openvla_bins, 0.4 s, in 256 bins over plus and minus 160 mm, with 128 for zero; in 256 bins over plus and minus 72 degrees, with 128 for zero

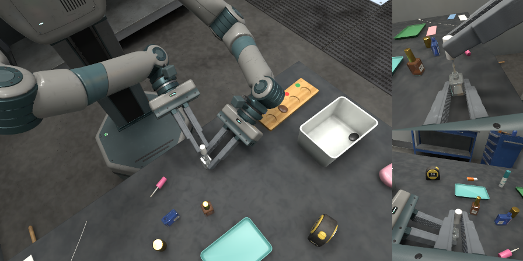R 13 40 681, 50 87 0, -85 50 -16, 14. L 36 90 761, -61 75 26, -60 -65 46, 27. Camera 724, -14 -49 -86

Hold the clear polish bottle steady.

129 132 135 128 128 128 19 128 128 128 128 128 128 43
